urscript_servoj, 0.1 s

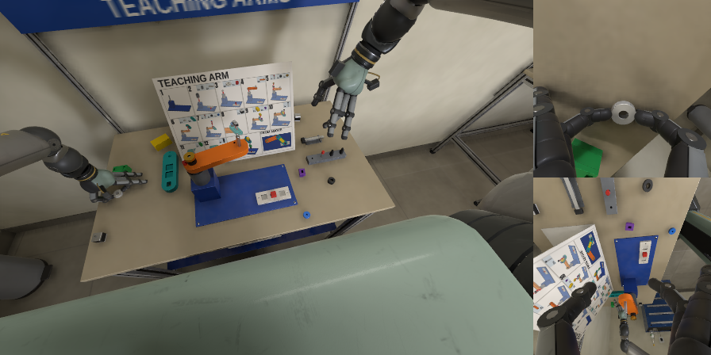R joints 129 59 -124 105 -66 35 -39, 514 -267 1114, 1 41 -91, -100 1 0, 75, tips 0 -47 145, 23 103 129, 0 46 147, -23 100 132. L joints 88 53 -121 70 -58 9 50, 556 478 820, 1 0 -100, -50 87 0, 28, tips 0 25 128, 23 -100 132, 0 -21 130, -23 -99 132. Torso joints 777. Base. Camera 121 -15 1487, 49 -11 -86, -22 -98 0
servoj([2.2575, 1.0224, -2.1623, 1.8329, -1.1550, 0.6189, -0.6884]) # right
rq_move(103) # right
set_thumb([0.000, -0.047, 0.145]) # right
set_index([0.023, 0.103, 0.129]) # right
set_middle([0.000, 0.046, 0.147]) # right
set_ring([-0.023, 0.100, 0.132]) # right
servoj([1.5444, 0.9273, -2.1126, 1.2278, -1.0157, 0.1572, 0.8762]) # left
rq_move(198) # left
set_thumb([0.000, 0.025, 0.128]) # left
set_index([0.023, -0.100, 0.132]) # left
set_middle([0.000, -0.021, 0.130]) # left
set_ring([-0.023, -0.099, 0.132]) # left
set_torso([0.777])
set_base([0.000, 0.000, 0.0000])

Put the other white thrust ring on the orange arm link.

rq_move(101) # right
set_thumb([0.000, -0.048, 0.145]) # right
set_index([0.023, 0.103, 0.128]) # right
set_middle([0.000, 0.045, 0.147]) # right
set_ring([-0.023, 0.104, 0.128]) # right
servoj([1.5547, 0.9312, -2.1114, 1.2361, -1.0302, 0.1530, 0.8774]) # left
rq_move(229) # left
set_thumb([0.000, 0.021, 0.127]) # left
set_index([0.023, -0.093, 0.138]) # left
set_middle([0.000, -0.014, 0.127]) # left
set_ring([-0.023, -0.092, 0.138]) # left
set_base([0.000, 0.000, 0.0006])
